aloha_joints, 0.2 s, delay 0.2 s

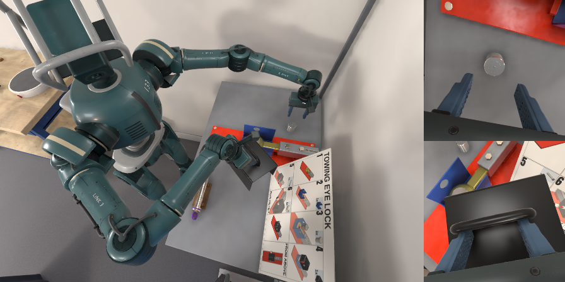R joints 95 23 -93 103 -101 57 28, 483 54 240, 31 46 -83, 83 -56 0, 61. L joints 83 34 -93 34 -87 82 -80, 614 406 116, 0 -1 -100, -98 -18 0, 59. Torso joints 485. Base. Camera 547 -286 893, -27 45 -85, 91 41 -7
[1.454, 0.598, -1.619, 0.596, -1.522, 1.426, -1.396, 0.53, 1.652, 0.405, -1.620, 1.790, -1.760, 1.000, 0.481, 0.56, 0.485, 0.000, 0.000, 0.000]

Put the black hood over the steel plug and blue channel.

[1.381, 0.549, -1.618, 0.508, -1.525, 1.352, -1.453, 0.53, 1.607, 0.236, -1.560, 1.578, -1.582, 0.985, 0.082, 0.73, 0.485, 0.000, 0.000, 0.000]
